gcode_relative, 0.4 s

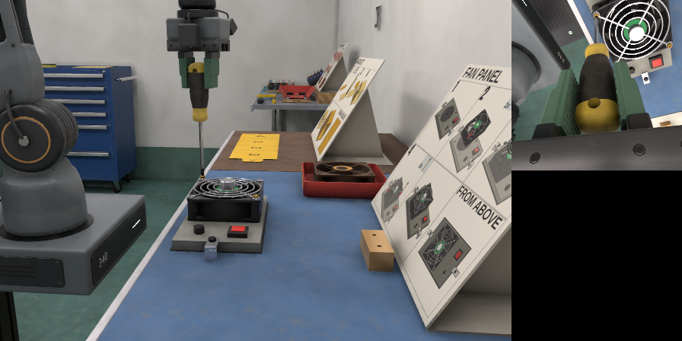R 335 54 234, 1 0 -100, 98 -21 1, 31. Base. Camera 503 -768 288, -8 97 -25, 100 9 1

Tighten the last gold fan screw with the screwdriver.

G91 G1 X0.1 Y1.2 Z-2.8 A-0.4 B0.0 C-3.0 S21.8
